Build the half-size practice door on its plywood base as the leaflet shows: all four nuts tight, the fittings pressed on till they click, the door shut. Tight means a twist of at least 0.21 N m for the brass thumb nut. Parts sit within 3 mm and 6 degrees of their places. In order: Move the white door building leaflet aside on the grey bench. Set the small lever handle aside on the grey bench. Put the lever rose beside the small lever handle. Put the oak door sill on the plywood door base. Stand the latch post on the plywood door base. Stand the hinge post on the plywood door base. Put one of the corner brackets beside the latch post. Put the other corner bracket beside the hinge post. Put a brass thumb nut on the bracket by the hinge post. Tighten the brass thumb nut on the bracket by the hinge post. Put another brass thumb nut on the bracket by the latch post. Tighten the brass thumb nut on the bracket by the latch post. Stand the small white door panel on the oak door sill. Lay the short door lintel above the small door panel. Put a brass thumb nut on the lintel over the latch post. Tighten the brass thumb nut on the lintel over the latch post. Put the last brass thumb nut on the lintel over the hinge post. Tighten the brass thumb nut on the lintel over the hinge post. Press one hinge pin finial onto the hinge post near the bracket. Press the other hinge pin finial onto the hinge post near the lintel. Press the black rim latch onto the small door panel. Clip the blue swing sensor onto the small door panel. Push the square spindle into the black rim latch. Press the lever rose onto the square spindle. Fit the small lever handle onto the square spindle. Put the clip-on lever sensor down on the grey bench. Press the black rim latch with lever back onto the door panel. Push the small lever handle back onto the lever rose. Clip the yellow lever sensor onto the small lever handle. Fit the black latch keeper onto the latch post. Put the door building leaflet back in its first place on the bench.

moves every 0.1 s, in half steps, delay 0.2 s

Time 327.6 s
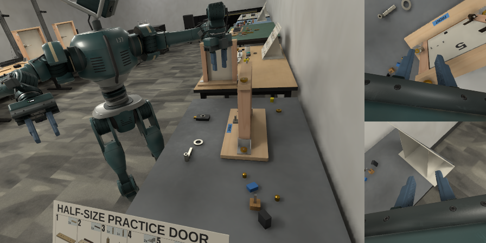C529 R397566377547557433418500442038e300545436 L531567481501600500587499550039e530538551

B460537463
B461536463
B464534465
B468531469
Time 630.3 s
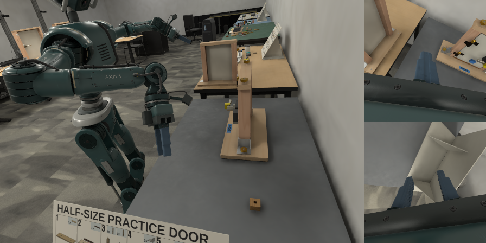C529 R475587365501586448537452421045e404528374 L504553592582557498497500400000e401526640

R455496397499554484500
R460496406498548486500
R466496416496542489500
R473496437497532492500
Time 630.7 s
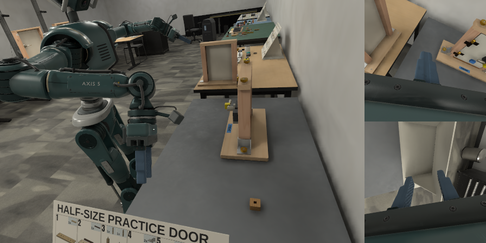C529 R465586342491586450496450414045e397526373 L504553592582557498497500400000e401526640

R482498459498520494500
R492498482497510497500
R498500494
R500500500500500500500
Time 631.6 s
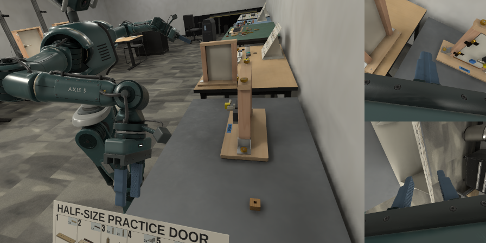C529 R460586330485586452475449418045e396525373 L504553592582557498497500400000e401526640

R494546477
R494546477
R492542475
R493536479
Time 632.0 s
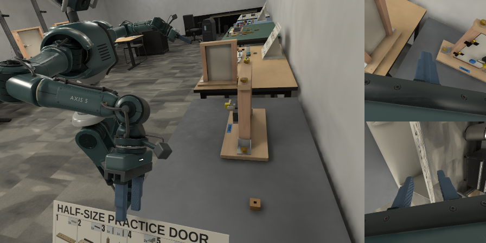C529 R459593326485586452474450418045e398526373 L504553592582557498497500400000e401526640

R495528485
R497514492
R499504498
hold
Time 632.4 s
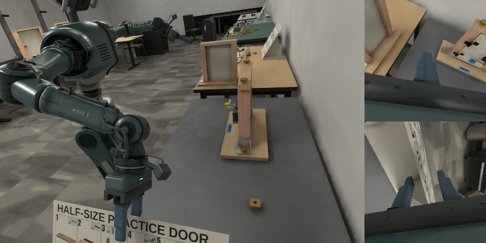C529 R458601322485586452474450418045e401528373 L504553592582557498497500400000e401526640

R500500500498500501460
R500500500500500500460
R500500500500500500460
R499500498500500500467
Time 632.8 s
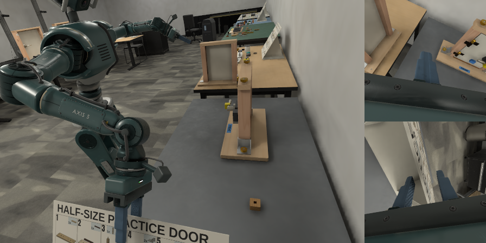C529 R458602321484586451474449418038e401528373 L504553592582557498497500400000e401526640

R500500500
hold
hold
hold
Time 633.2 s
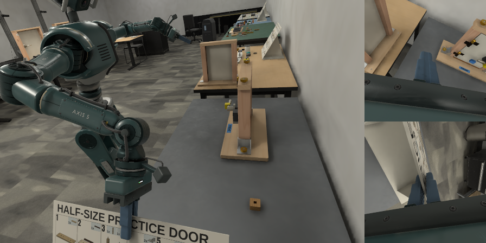C529 R458602321484586452474449418004e401528373 L504553592582557498497500400000e401526640

hold
hold
R500486500
R500470500
R500454500
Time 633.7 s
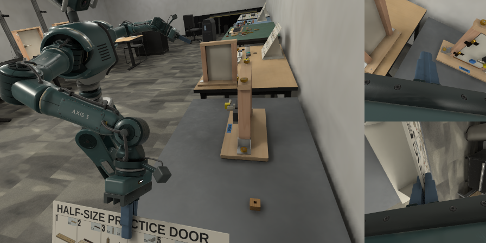C529 R458602321485586452474450418003e401528373 L504553592582557498497500400000e401526640

R500448500
R500454500
R500468500
R500482500
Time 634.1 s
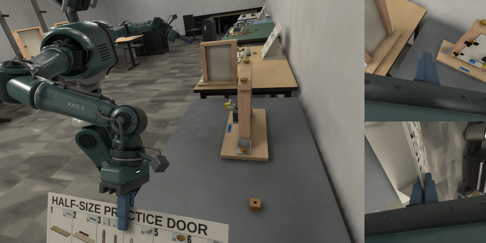C529 R458594321484586452474450418003e398526373 L504553592582557498497500400000e401526640

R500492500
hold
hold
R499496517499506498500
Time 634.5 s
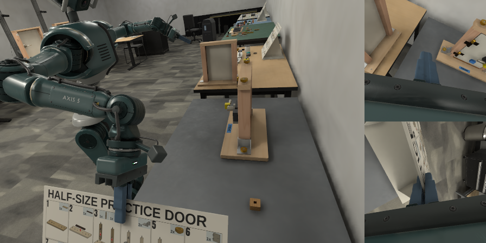C529 R458590321485586452474450418003e397526373 L504553592582557498497500400000e401526640

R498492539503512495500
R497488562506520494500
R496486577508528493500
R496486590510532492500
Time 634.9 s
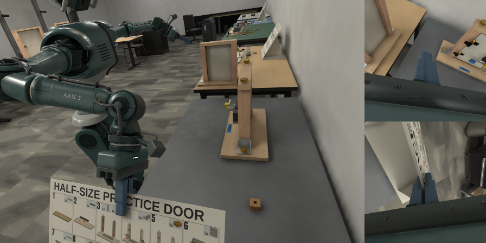C529 R458589327484588455467452419003e396525373 L504553591582557498497500400000e401526640

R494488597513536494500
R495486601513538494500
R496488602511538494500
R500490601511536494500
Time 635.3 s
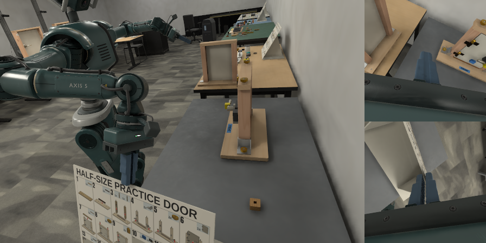C529 R456586346479592466446460426000e394524373 L504553592582557498497500400000e401526640

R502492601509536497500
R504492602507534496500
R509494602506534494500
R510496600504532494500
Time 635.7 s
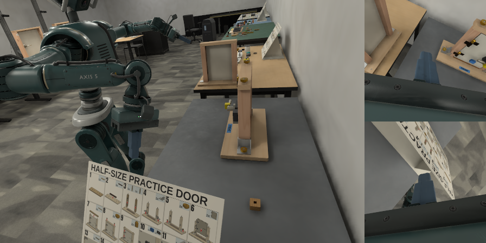C529 R456583368476595478426467441000e395524373 L504553592582557498497500400000e401526640

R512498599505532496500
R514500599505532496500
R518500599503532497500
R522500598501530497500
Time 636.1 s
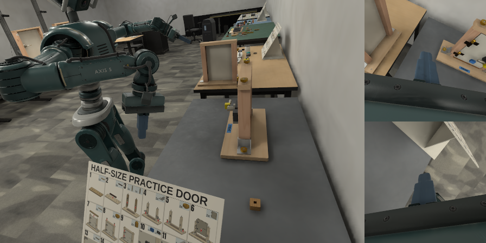C529 R459582389475596487413472459000e400526373 L504553592582557498497500400000e401526640

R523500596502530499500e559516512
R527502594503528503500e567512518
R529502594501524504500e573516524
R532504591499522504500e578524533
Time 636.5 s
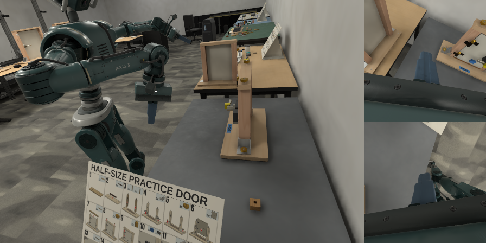C529 R463582410474596494406474480000e411530375 L504553592582557498497500400000e401526640

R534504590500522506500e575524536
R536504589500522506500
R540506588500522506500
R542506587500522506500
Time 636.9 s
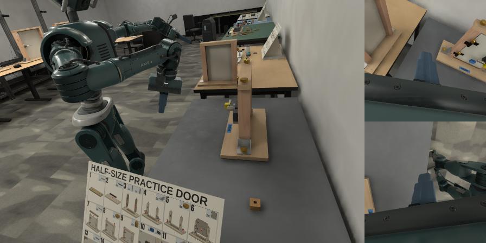C529 R470583430469595499405469495000e427534382 L504553592582557498497500400000e401526640

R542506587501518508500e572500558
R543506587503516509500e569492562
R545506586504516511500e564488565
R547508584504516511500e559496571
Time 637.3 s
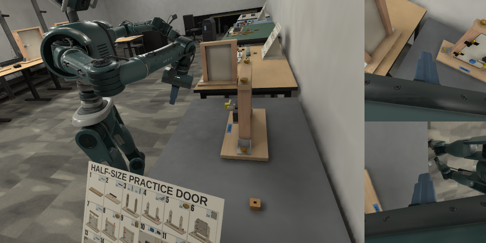C529 R479584449463593504407463509000e443537393 L504553592582557498497500400000e401526640

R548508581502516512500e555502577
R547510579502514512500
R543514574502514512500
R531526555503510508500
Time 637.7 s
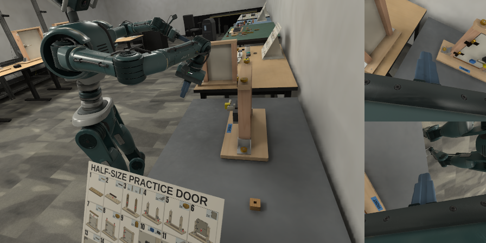C529 R489586467455589510413454519000e457536409 L504553592582557498497500400000e401526640

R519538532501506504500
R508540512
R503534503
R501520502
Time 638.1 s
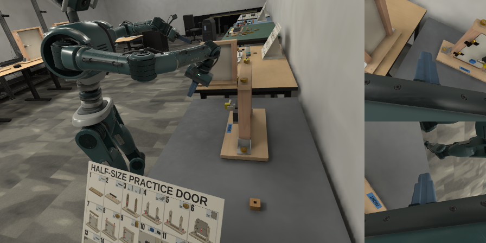C529 R495592478451586514418449524000e463540423 L504553592582557498497500400000e401526640

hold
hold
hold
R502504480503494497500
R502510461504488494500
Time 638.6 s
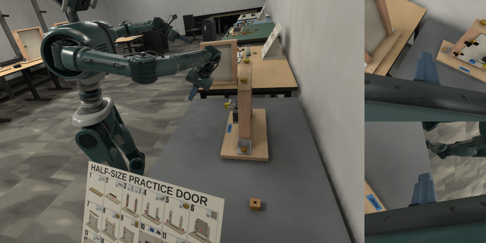C529 R495595478451586514417449524000e463542424 L504553592582557498497500400000e401526640

R500516437508484491500
R500522418509478489500
R499524401511472488500e467498437
R496526392511468488500e464490436
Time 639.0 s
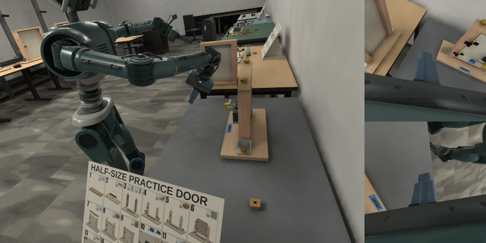C529 R496597470454588513414452516000e461542419 L504553592582557498497500400000e401526640

R492522387506468487500e457490434
R488520386504466486514
R484516387502466487509
R481510386503466489540
